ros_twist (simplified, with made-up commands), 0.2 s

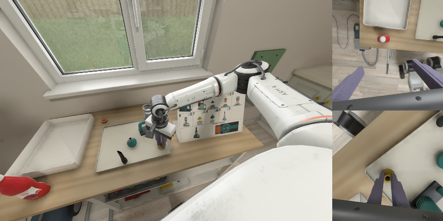R 416 -160 696, 0 0 -100, 86 51 0, 18. L 397 340 1010, 0 0 -100, 0 -100 0, 128. Base. Head -28 43. Camera 143 -39 1210, 64 -35 -68, -48 -88 0

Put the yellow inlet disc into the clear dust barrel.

right_twist: {linear: {x: 0.005, y: -0.002, z: 0.041}, angular: {x: 0.00, y: 0.00, z: 0.00}}
right_gripper: {position: 0.016}
left_twist: {linear: {x: 0.000, y: 0.000, z: 0.000}, angular: {x: 0.00, y: 0.00, z: 0.00}}
left_gripper: {position: 0.128}
cmd_vel: {linear: {x: 0.000, y: 0.000}, angular: {z: 0.00}}
head: {pan: 0.00, tilt: 0.00}
